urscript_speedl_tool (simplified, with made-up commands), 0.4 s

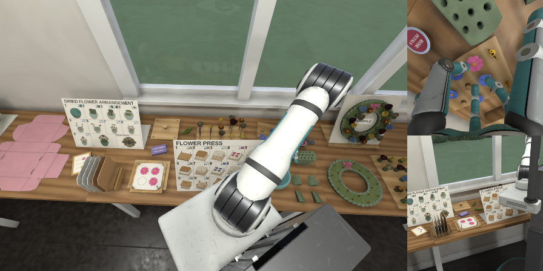R 468 873 550, 0 100 -1, -99 1 13, 42, tips 0 -29 146, 113 -37 129, 17 23 146, -17 24 147, -113 -37 129. Base. Camera 943, 0 82 57, 100 0 0

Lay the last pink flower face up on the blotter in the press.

speedl(in_tool([0.009, -0.014, 0.015, -0.03, -0.01, 0.08]), a=5)
rq_move(188)
set_thumb([0.000, 0.000, 0.000])
set_index([0.000, 0.000, 0.000])
set_middle([0.000, 0.000, 0.000])
set_ring([0.000, 0.000, 0.000])
set_little([0.000, 0.000, 0.000])
set_base([0.000, 0.000, 0.000])
